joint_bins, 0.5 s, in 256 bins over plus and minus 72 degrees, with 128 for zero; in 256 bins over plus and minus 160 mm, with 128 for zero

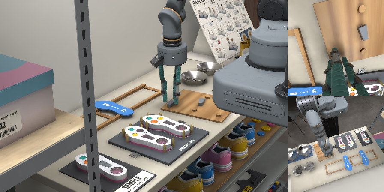R joints 69 -70 55 107 -5 22 48, 476 -139 35, -1 0 -100, -79 -61 0, 34. Torso joints 876. Camera -386 1154 740, 55 -73 -41, -80 -60 -2

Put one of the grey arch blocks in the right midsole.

128 128 129 127 128 128 128 36 128
